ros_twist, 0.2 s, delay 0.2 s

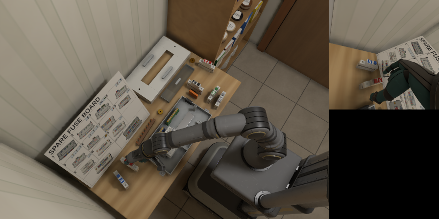R 452 345 128, -3 -1 -100, 73 69 -3, 39, tips 13 4 105, 13 74 106, 5 37 62. Base. Camera 249 482 1290, 19 -31 -93, -81 -58 3

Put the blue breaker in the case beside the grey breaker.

twist: {linear: {x: 0.027, y: 0.112, z: -0.019}, angular: {x: 0.04, y: 0.00, z: -1.20}}
gripper: {position: 0.039}
thumb: {thumb_x: 0.000, thumb_y: 0.000, thumb_z: 0.000}
index: {index_x: 0.000, index_y: 0.000, index_z: 0.000}
middle: {middle_x: 0.000, middle_y: 0.000, middle_z: 0.000}
cmd_vel: {linear: {x: 0.000, y: 0.000}, angular: {z: 0.00}}
